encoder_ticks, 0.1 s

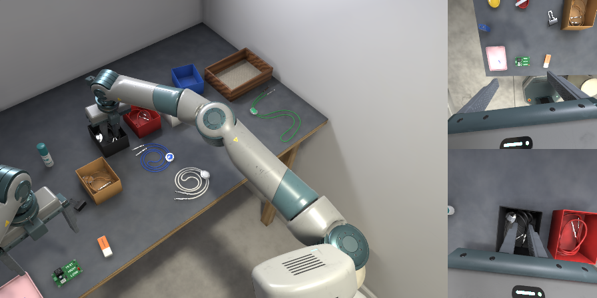R joints 102 9 -114 36 -68 77 36, 865 -166 28, 18 1 -98, -20 -98 -5, 26. L joints 118 39 -91 99 -66 102 -118, 568 208 201, 0 0 -100, 0 -100 0, 128. Torso joints 547. Camera 70 247 1056, 37 -49 -79, -74 -66 6
3210,2151,746,2455,1269,2923,2455,26,3386,2488,1012,3170,1296,3214,710,128,547

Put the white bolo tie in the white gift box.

3218,2152,744,2456,1273,2926,2455,26,3386,2488,1012,3170,1296,3214,710,128,547
